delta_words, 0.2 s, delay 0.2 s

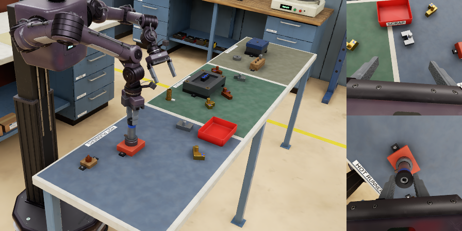R -102 819 1368, 0 100 0, 55 0 -83, 37. L 25 764 1690, 45 79 -43, -69 0 -72, 110. Base. Camera 964, 4 50 87, 100 -8 0

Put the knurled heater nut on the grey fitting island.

R left 1 up 1 ccw 48 close 10 L right 0 B500500500
